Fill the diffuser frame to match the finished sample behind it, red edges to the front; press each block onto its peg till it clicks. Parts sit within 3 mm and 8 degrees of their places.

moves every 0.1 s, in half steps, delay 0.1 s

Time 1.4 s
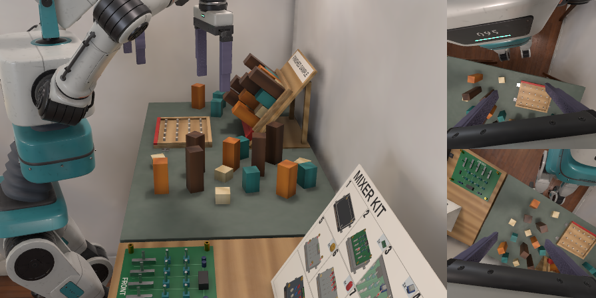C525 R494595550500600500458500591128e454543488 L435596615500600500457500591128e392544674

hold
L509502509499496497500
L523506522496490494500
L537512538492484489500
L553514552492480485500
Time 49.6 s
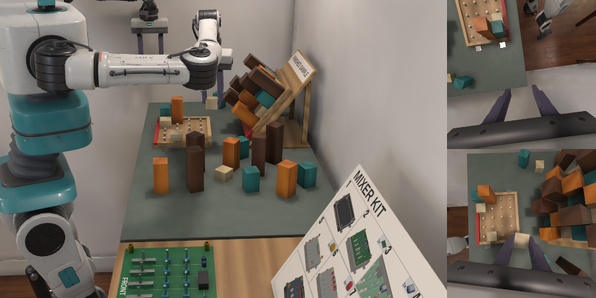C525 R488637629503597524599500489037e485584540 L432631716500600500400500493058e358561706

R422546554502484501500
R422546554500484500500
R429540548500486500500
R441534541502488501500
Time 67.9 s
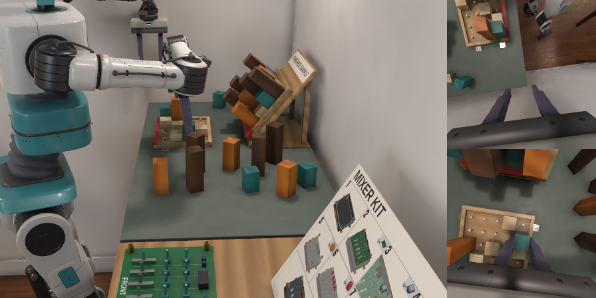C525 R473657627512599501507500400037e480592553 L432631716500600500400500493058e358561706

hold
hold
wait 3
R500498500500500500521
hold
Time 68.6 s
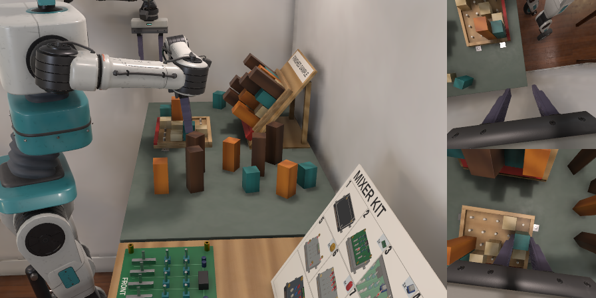C525 R473657627512599501507500400037e480591553 L432631716500600500400500493058e358561706

hold
R500498500
hold
hold
R503488499
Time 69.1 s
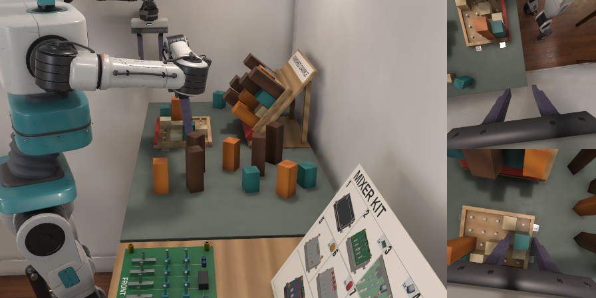C525 R473657627512599501507500400058e480591553 L432631716500600500400500493058e358561706

R506468496
R521454483500498500500
R541454464500494500500
R562462449500492500500
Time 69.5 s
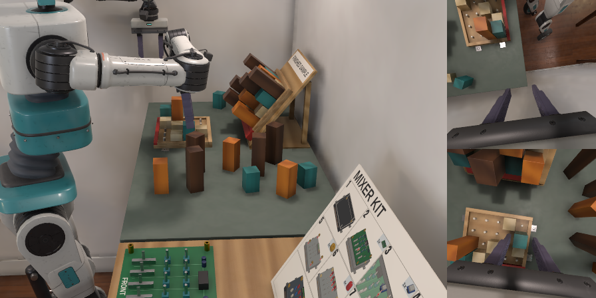C525 R477650625512599501508500400058e482587548 L432631716500600500400500493058e358561706

R572470441499492502500
R578476438500490500500
R578480438500490500500
R578480438500490500500
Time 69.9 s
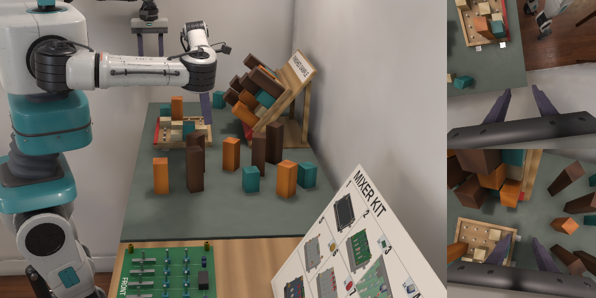C525 R491644613512599502514500401058e486584537 L432631716500600500400500493058e358561706

R579480436498490499500
R579480436498490499500
R578480438500490500500
R579482436500490500500
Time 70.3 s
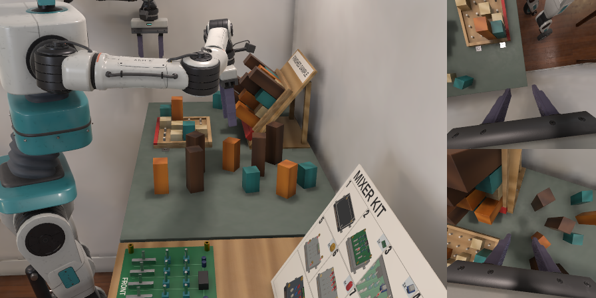C525 R508640599512599503522500402058e488582524 L432631716500600500400500493058e358561706

R581488437498490499500
R581494437498490499500
R581498437501490498500
R581506437501490498500
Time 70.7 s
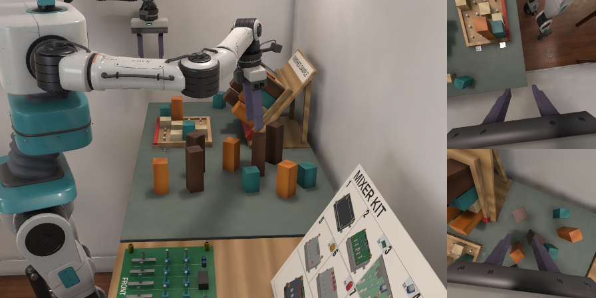C525 R525637586511599503529500404058e488580516 L432631716500600500400500493058e358561706

R579518436498490499500
R576532438498492499500
R572544441501492498500
R566548445501492498500
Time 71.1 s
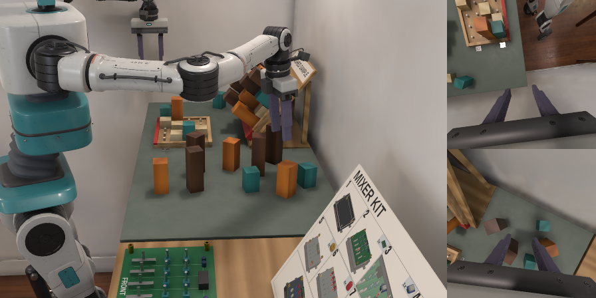C525 R545642570510599504537500407058e487582512 L432631716500600500400500493058e358561706

R560544453499492497500
R548536465499494497500
R533528476499496497500
R520516485
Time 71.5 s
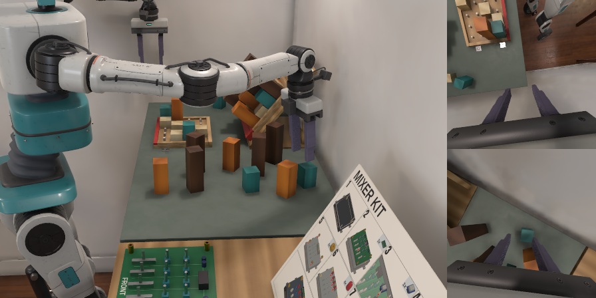C525 R556650561510599505542500409058e487585515 L432631716500600500400500493058e358561706

R508506493
R503502499
hold
hold
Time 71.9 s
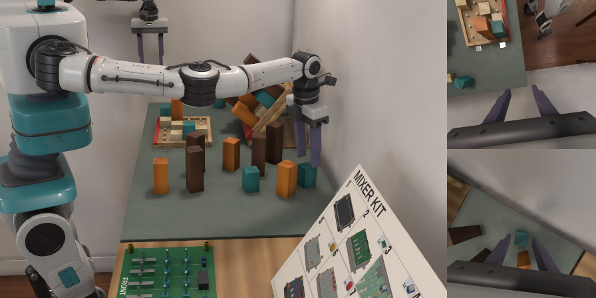C525 R558652559511599505542500409058e487585515 L432631716500600500400500493058e358561706

R500518500
R499536497
R498540499
R500532500
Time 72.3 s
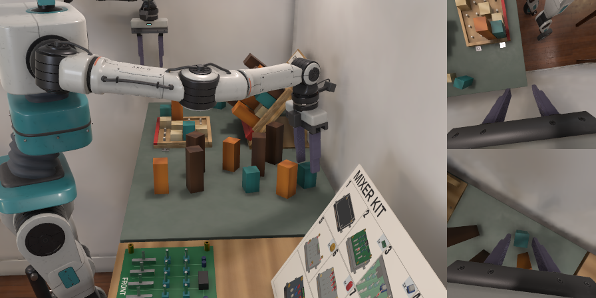C525 R558658559511599505542500409058e487588515 L432631716500600500400500493058e358561706

R500520500
hold
hold
hold
R499500502500500500460
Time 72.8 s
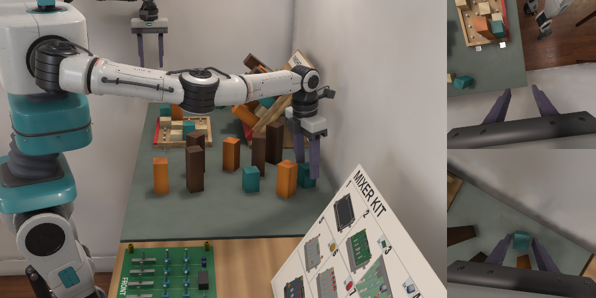C525 R558660559511599505542500409058e487589516 L432631716500600500400500493058e358561706

R500500500500500500460
R500500500500500500460
hold
R500500500500500500460
R500500500500500500490
R496490505500498500490
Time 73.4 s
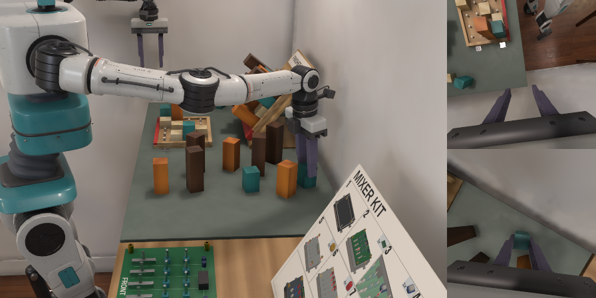C525 R558660559511599505542500409037e487589516 L432631716500600500400500493058e358561706

R490470511500496500490
R481448522500492500500
R469434532500488500500
R459426540499484502500
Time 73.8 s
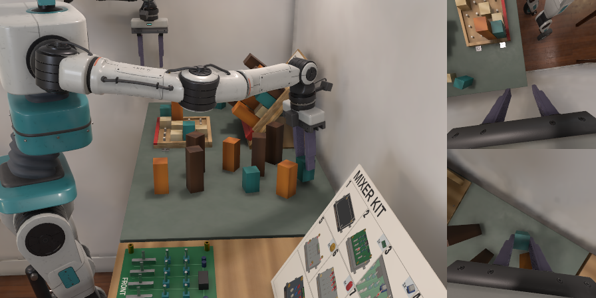C525 R556654562512599505545500411037e487586514 L432631716500600500400500493058e358561706

R454422545499482502500
R453422548499482502500
R449424551501480503500
R444436558502478501500
